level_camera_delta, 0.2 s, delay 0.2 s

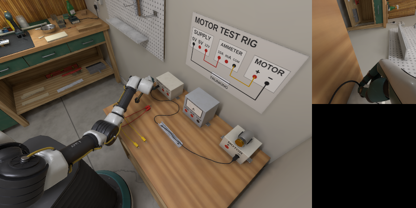R -36 719 755, 54 74 40, -60 0 80, 0, tips 15 39 124, 16 53 126, 6 43 71, -10 40 63, -21 39 57. Base. Camera 767, -2 76 65, 100 3 0

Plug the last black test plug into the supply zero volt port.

R504500502500500500501t501510497i502490497m500500495r500500496l501500497 B500500500
